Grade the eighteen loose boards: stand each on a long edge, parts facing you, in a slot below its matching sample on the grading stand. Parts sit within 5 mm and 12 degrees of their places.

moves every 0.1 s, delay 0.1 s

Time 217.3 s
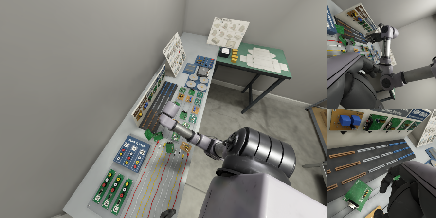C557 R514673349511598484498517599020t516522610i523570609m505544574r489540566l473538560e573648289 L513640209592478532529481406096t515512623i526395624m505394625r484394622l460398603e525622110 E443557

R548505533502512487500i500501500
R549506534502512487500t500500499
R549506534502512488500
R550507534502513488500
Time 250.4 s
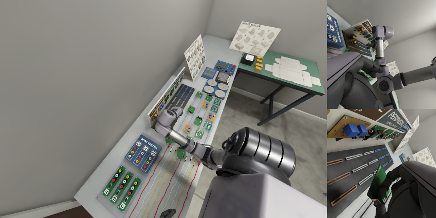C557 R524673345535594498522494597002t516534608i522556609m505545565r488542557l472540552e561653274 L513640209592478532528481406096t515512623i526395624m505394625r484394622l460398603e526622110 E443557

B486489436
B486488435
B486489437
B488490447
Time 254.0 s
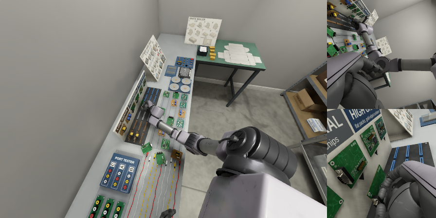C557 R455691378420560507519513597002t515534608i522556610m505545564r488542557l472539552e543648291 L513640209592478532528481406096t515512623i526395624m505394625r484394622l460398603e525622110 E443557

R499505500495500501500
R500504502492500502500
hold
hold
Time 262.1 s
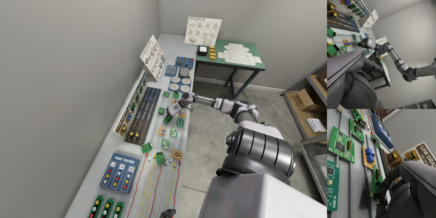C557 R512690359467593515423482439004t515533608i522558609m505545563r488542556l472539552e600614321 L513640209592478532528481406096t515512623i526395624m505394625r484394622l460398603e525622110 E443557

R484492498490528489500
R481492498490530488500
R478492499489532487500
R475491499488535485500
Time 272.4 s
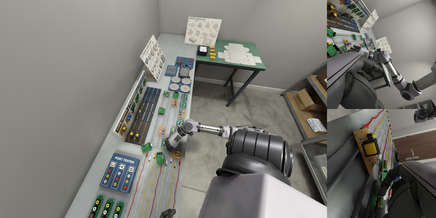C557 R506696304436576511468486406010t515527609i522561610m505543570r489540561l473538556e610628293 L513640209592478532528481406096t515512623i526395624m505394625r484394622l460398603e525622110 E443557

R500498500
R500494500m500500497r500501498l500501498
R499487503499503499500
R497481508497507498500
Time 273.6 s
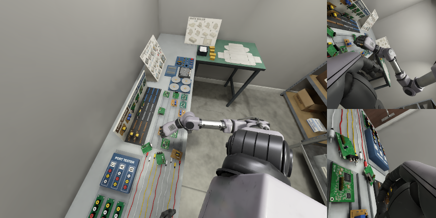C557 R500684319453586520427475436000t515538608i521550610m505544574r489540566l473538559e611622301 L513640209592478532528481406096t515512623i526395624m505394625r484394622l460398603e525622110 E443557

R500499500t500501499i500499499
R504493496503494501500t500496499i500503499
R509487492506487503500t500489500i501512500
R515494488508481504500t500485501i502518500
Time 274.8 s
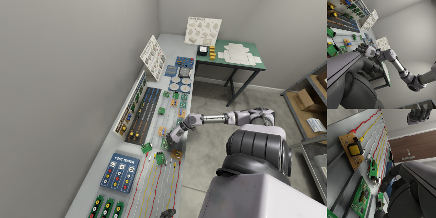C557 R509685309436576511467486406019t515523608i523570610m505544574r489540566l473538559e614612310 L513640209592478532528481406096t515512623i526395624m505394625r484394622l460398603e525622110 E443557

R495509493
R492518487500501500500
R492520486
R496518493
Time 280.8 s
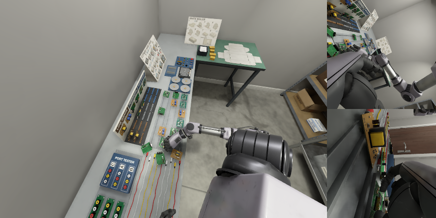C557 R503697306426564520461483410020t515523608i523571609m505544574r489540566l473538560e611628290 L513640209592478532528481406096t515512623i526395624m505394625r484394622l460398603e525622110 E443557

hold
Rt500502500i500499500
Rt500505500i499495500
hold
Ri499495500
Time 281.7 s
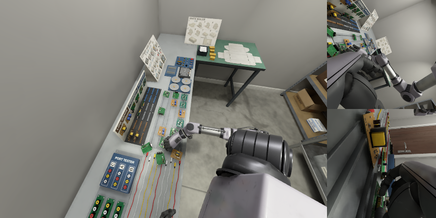C557 R503697306426565520461483410010t515528609i522562610m505544574r489540566l473538560e611628290 L513640209592478532528481406096t515512623i526395624m505394625r484394622l460398603e525622110 E443557

Rt501503498i500497498m500500499r500500499l500500499
Rt501507497i499493496m500500497r500500497l500500497
Rt501510496i499491495
Rm500500497r500500497l500500497
Rt501511496i499490495m500500497r500500497
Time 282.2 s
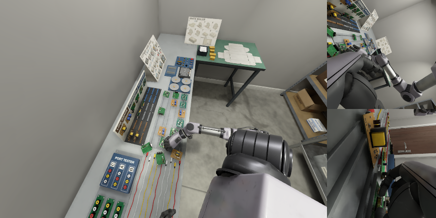C557 R503697306426565520460483410010t515527608i522562610m505544571r489540563l473538557e611628290 L513640209592478532528481406096t515512623i526395624m505394625r484394622l460398603e525622110 E443557

Rt502511496m500500497l500500498
Rm500500497r500500497l500500498
hold
R500496500m500500497r500501497l500501498
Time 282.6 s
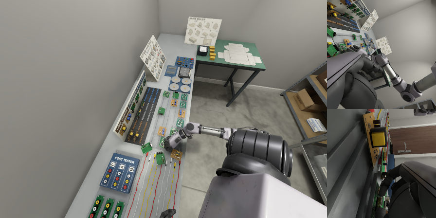C557 R503697306426565520460483410010t515527609i522561610m505544568r489540560l473538555e611628290 L513640209592478532528481406096t515512623i526395624m505394625r484394622l460398603e525622110 E443557

R499490501499501500500
R498483506497505499500m500500497r500501498l500501498
R495477512493510497500
R490478521488519495500
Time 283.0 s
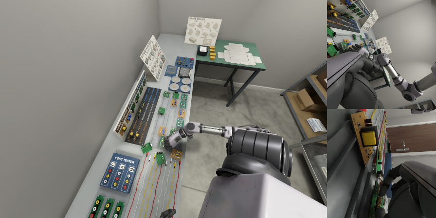C557 R503693307428566521457481412010t515527609i522561610m505544564r488542557l473539553e612625293 L513640209592478532528481406096t515512623i526395624m505394625r484394622l460398603e525622110 E443557

R485481529484526494500m500501499r500501499l500501499
R483483532483527494500
R484486534483527494500
R483488537483527494500
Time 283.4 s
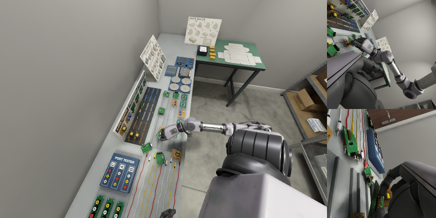C557 R497684320444579527426469440011t515527609i522561610m505545563r488543556l472540551e611625296 L513640209592478532528481406096t515512623i526395624m505394625r484394622l460398603e525622110 E443557

R482490539483528494500
R480490543482530493500
R479490548480533492500
R478491551479534491500
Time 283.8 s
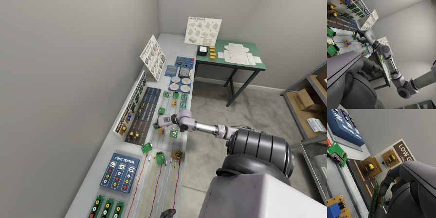C557 R491680336462589524408466480011t515527609i522561610m505545563r488543556l472540551e602633294 L513640209592478532528481406096t515512623i526395624m505394625r484394622l460398603e525622110 E443557

R478493552479534492500
R479494554480535496500
R480495555481535501500
R482496554482534509500
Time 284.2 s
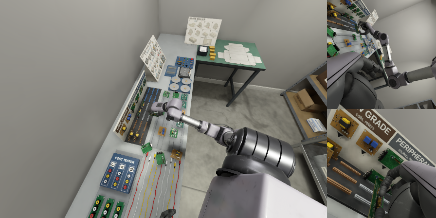C557 R481677360479598505412479543011t515527609i522561610m505545563r488543556l472540551e576642302 L513640209592478532529481406096t515512623i526395624m505394625r484394622l460398603e525622110 E443557

R484498552485534516500
R486501551487535519500
R486502547488534520500
R486503545488534520500
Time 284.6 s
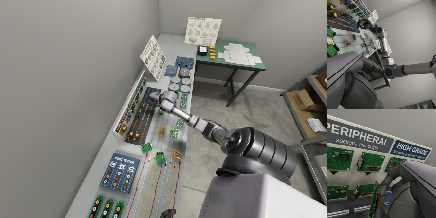C557 R474675380460592498445478581011t515527609i522561610m505545563r488543556l472540551e566642306 L513640209592478532528481406096t515512623i526395624m505394625r484394622l460398603e525622110 E443557

R486505544488535520500
R487506539488535519500
R488508533488534519500
R491510524489531518500
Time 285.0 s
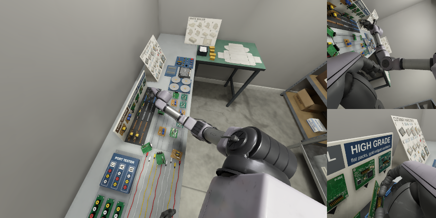C557 R468676400436577509498487599011t515527609i522561610m505545563r488543556l472540551e550642307 L513640209592478532528481406096t515512623i526395624m505394625r484394622l460398603e525622110 E443557

R494511514491525515500
R496508506494515508500
R498503502498506503500
hold
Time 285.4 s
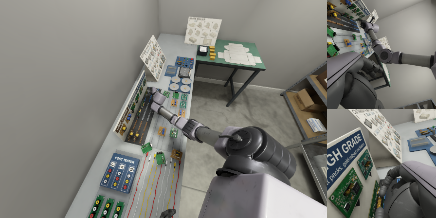C557 R464679408427564524534504594011t515527609i522561610m505545563r488543556l472540551e539640307 L513640209592478532528481406096t515512623i526395624m505394625r484394622l460398603e525622110 E443557

hold
hold
hold
R495509503502503500500
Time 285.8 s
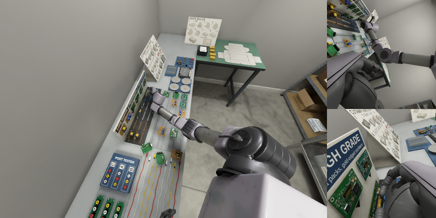C557 R464679408427563525535504594011t515527609i522561610m505545563r488543556l472540551e539640307 L513640209592478532528481406096t515512623i526395624m505394625r484394622l460398603e525622110 E443557

R490517505505505500500
R490516502
R495513500
R500511499
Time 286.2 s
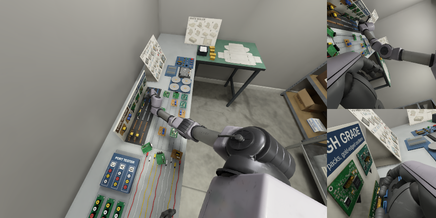C557 R461685409428562531539500592011t515527609i522561610m505545563r488543556l472540551e533638308 L513640209592478532528481406096t515512623i526395624m505394625r484394622l460398603e525622110 E443557

R500509497499500500500
R500507500496500501500
R500505503493500502500
R500502503494500501500t503511496i499489495
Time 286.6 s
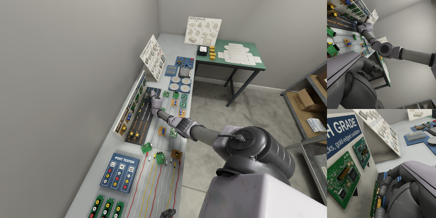C557 R461689409427563528539504592011t515528608i522562610m505545563r488543556l472540551e531636309 L513640209592478532528481406096t515512623i526395624m505394625r484394622l460398603e525622110 E443557

hold
hold
R500502500
R500502500
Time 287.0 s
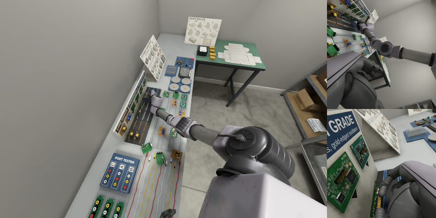C557 R461689409427563526539508592011t514527609i522561610m505545563r488543556l472540551e530636310 L513640209592478532528481406096t515512623i526395624m505394625r484394622l460398603e525622110 E443557

hold
hold
R500500497499500501500
R500499495497500502500
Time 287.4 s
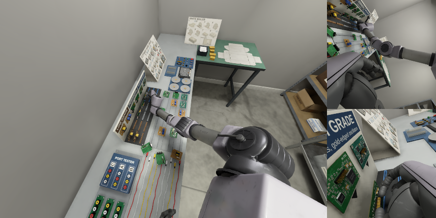C557 R461689409427563525539508592011t515527609i522561610m505545563r488543556l472540551e530636310 L513640209592478532528481406096t515512623i526395624m505394625r484394622l460398603e525622110 E443557

R500501498494500502500
R500503502492500502500
R499503502494500502500
hold
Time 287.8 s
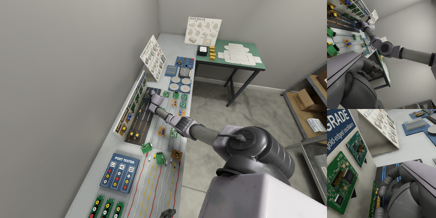C557 R461690409425563520538518591009t515528609i522560610m505545563r488543556l472540551e530636310 L513640209592478532528481406096t515512623i526395624m505394625r484394622l460398603e525622110 E443557

Rt500508497i499494497
Ri500497499
Rt498495504i500502505m500499512r500497511l501498508
Rt499498504i500500505
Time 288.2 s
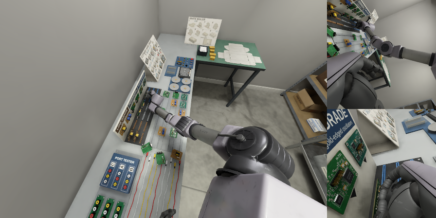C557 R461690409424562519538519590000t516539605i521550606m505545563r488542556l472540551e530635310 L513640209592478532528481406096t515512623i526395624m505394625r484394622l460398603e525622110 E443557

Rt500502503i500499503r500499508
Rt500504501
R500500500t500505500l500500501
Rt500502499i500497499
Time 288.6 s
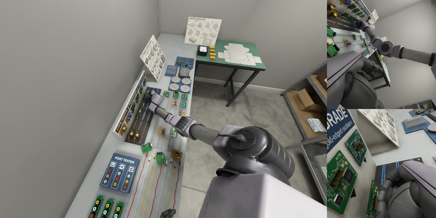C557 R461690409424562519538519590000t516539609i521551610m505544575r489540566l473538559e530635310 L513640209592478532528481406096t515512623i526395624m505394625r484394622l460398603e525622110 E443557

R503493500t500502498i500497498m500500499r500500499
R513478498502499501500t500495500i500504499
R524466495504498502500t500488500i501515500
R534467493505497503500t501485499i502518500r500500501
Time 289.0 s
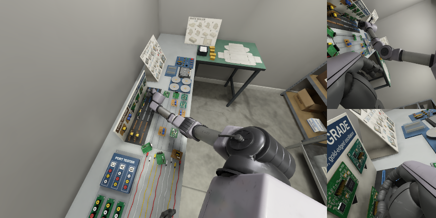C557 R464683408424561520538517591000t515537608i521553609m505544574r489540565l473538560e535638309 L513640209592478532528481406096t515512623i526395624m505394625r484394622l460398603e525622110 E443557

R535475492505497503500t500488500i501515500m500500501r500500501
R520488495
R505496499501499501500
R498499500500499501500t500499500
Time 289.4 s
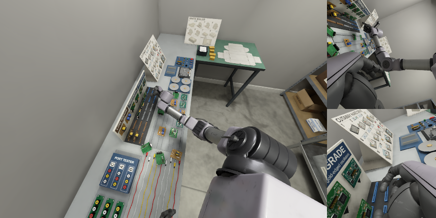C557 R475674406421558521534513593019t515523608i523570609m505544574r489540566l473538560e554642308 L513640209592478532528481406096t515512623i526395624m505394625r484394622l460398603e525622110 E443557

hold
R501501500
R502498498499500498500
R508489490498500491500
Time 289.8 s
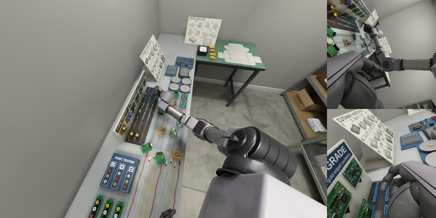C557 R475674406421558520534513593020t515523608i523571609m505544575r489540566l473538560e555642308 L513640209592478532528481406096t515512623i526395624m505394625r484394622l460398603e525622110 E443557

R517484479496500482500
R525489467495500476500
R530499460494500474500
R532505458493500474500
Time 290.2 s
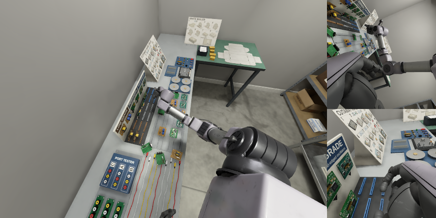C557 R485670394440578517537509592020t516523608i523571609m505544575r489540566l473538560e561642306 L513640209592478532528481406096t515512623i526395624m505394625r484394622l460398603e525622110 E443557

R533507458494499474500
R533509458494499475500
R533510457494500475500
R532511458494500475500
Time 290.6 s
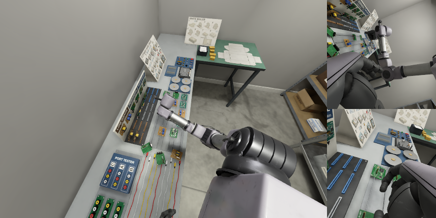C557 R502674374478597508539501592020t516523608i523571609m505544575r489540566l473538560e565647295 L513640209592478532528481406096t515512623i526395624m505394625r484394622l460398603e525622110 E443557

R533512458494500474500
R532513459494500474500
R532514459493500474500
R532515458493500473500
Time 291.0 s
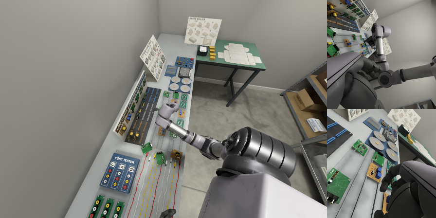C557 R516679357511599501539495592020t516523608i523571609m505544575r489540566l473538560e563651285 L513640209592478532528481406096t515512623i526395624m505394625r484394622l460398603e525622110 E443557

R531516460493500472500
R526516466493500471500
R518513475494500474500
R509507487497500485500
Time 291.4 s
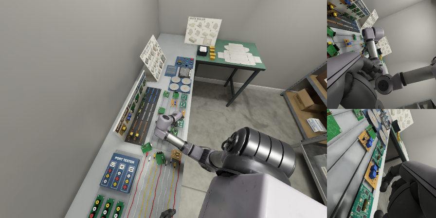C557 R530685341550586492535489593020t516523608i523571609m505544575r489540566l473538560e560653271 L513640209592478532528481406096t515512623i526395624m505394625r484394622l460398603e525622110 E443557

hold
hold
hold
R503509508
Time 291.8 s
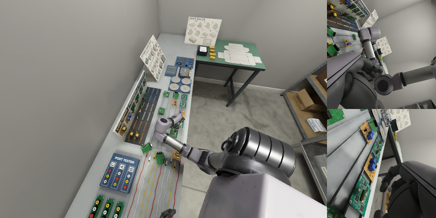C557 R532686339557582490534487593020t516523608i523571609m505544575r489540566l473538560e558653269 L513640209592478532528481406096t515512623i526395624m505394625r484394622l460398603e525622110 E443557

R507518515
R507520514
R504517507
R501514502
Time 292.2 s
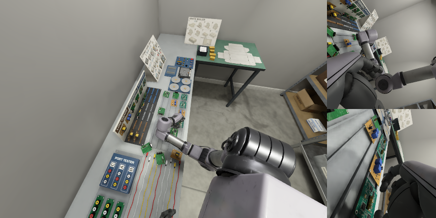C557 R534693344557582490534487593020t516523608i523571609m505544575r489540566l473538560e559653272 L513640209592478532528481406096t515512623i526395624m505394625r484394622l460398603e525622110 E443557

R501511501
hold
R500501500
hold
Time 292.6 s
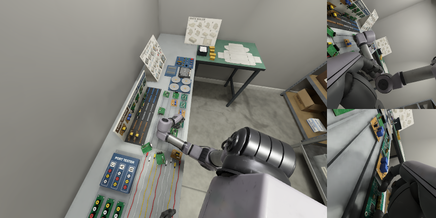C557 R534696344557582490534487593020t516523608i523571609m505544575r489540566l473538560e559653273 L513640209592478532528481406096t515512623i526395624m505394625r484394622l460398603e525622110 E443557

hold
Rt500503500i500497500
Rt500505500i500495500
hold
Ri500495500
